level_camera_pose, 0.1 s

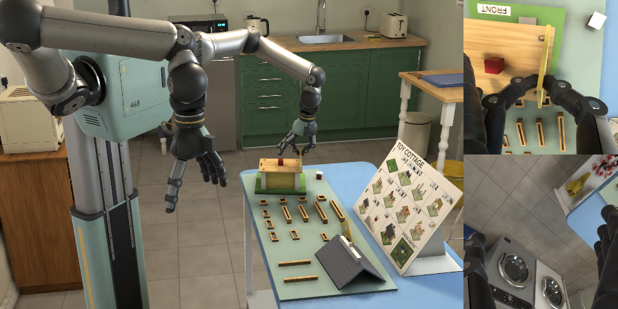R -92 480 948, 0 100 0, 57 0 82, 126, tips 0 -75 145, 23 74 147, 0 74 147, -23 74 147. L 247 758 1809, -11 98 18, 99 12 -8, 0, tips 0 10 145, 23 -85 143, 0 -7 147, -23 -78 145. Base. Camera 1722, -1 39 92, 100 3 0
R477620487500600500557500582126t500500500i500500500m500500500r500500500 L562689702489598518599512492000t500500500i500500500m500500500r500500500 B500500500

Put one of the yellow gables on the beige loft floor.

L562690702489598517599512492000t500488494i500496497m500519490
